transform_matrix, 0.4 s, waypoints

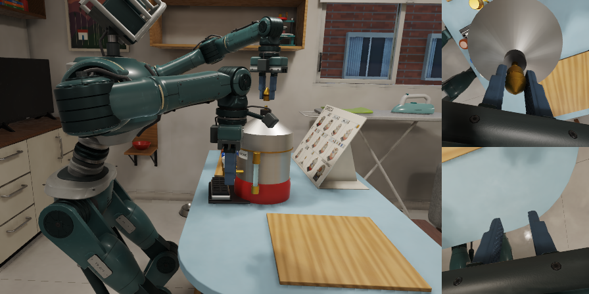R 371 -342 190, 0 -1 -100, -15 -99 1, 34. L 506 27 340, 0 0 -100, 79 -62 0, 24. Base. Camera 325 -1038 428, 3 97 -24, 100 -3 2
right matrix: 0.988 -0.153 -0.001 0.371 -0.153 -0.988 -0.007 -0.342 0.000 0.007 -1.000 0.190; gripper: 0.034
left matrix: 0.619 0.786 -0.002 0.506 0.786 -0.619 0.000 0.027 -0.001 -0.001 -1.000 0.340; gripper: 0.024
base: 0.000 0.000 0.000

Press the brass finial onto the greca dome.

right matrix: 0.988 -0.153 0.000 0.370 -0.153 -0.988 -0.006 -0.342 0.001 0.006 -1.000 0.191
left matrix: 0.619 0.786 0.001 0.506 0.786 -0.619 0.000 0.027 0.000 0.001 -1.000 0.331; gripper: 0.015
